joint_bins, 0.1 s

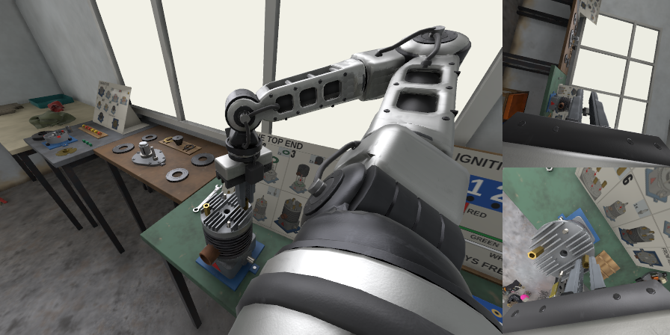R joints 27 112 -29 138 -77 76 60, 258 -354 213, 0 0 -100, -41 -91 0, 12. L joints 14 46 -2 84 -47 72 9, 480 269 219, 36 -93 0, 0 0 100, 13. Torso joints 485. Base. Head -60 34. Camera 83 -77 527, 41 -72 -57, -87 -50 0

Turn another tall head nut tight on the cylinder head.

125 130 129 128 130 125 168 19 128 128 128 128 128 128 128 29 128 128 128 128 128 128
